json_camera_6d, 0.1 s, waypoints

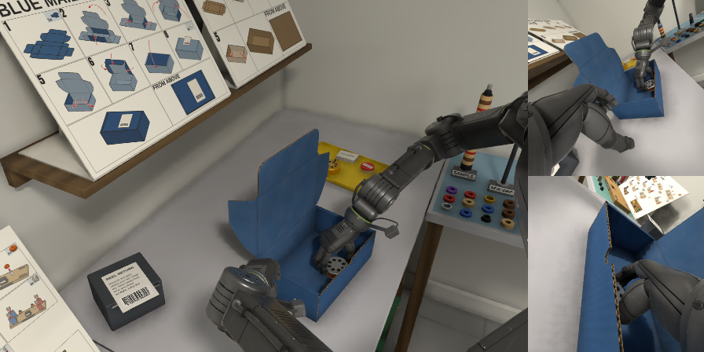R 165 211 1021, 0 84 55, -94 18 -29, 46, tips 13 6 105, 20 65 105, 5 63 105, -9 36 47, -18 35 43. L 17 210 776, 19 67 72, -7 74 -67, 60, tips 13 -3 104, 18 -75 105, 3 -76 105, -11 -77 102, -23 -78 91. Base. Camera 1507, 0 -84 -54
{"right": {"position": [0.165, 0.211, 1.021], "rotation": [0.340, 0.515, -0.787, -0.940, 0.182, -0.287], "gripper": 0.046, "thumb": [0.013, 0.006, 0.105], "index": [0.020, 0.065, 0.105], "middle": [0.005, 0.063, 0.105], "ring": [-0.009, 0.036, 0.047], "little": [-0.018, 0.035, 0.043]}, "left": {"position": [0.017, 0.210, 0.776], "rotation": [0.979, -0.077, -0.190, -0.071, 0.742, -0.667], "gripper": 0.060, "thumb": [0.013, -0.003, 0.104], "index": [0.018, -0.075, 0.105], "middle": [0.003, -0.076, 0.105], "ring": [-0.011, -0.077, 0.102], "little": [-0.023, -0.078, 0.091]}, "base": [0.000, 0.000, 0.000]}

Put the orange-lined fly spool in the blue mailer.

{"right": {"position": [0.165, 0.212, 1.023], "rotation": [0.340, 0.515, -0.787, -0.941, 0.183, -0.286], "gripper": 0.046, "thumb": [0.013, 0.005, 0.105], "index": [0.020, 0.066, 0.105], "middle": [0.005, 0.064, 0.105], "ring": [-0.008, 0.035, 0.047], "little": [-0.018, 0.034, 0.043]}, "left": {"position": [0.017, 0.210, 0.777], "rotation": [0.980, -0.078, -0.185, -0.067, 0.742, -0.667], "gripper": 0.061, "thumb": [0.012, -0.004, 0.104], "index": [0.018, -0.076, 0.105], "middle": [0.003, -0.077, 0.105], "ring": [-0.011, -0.078, 0.102], "little": [-0.023, -0.078, 0.091]}, "base": [0.000, 0.000, 0.000]}
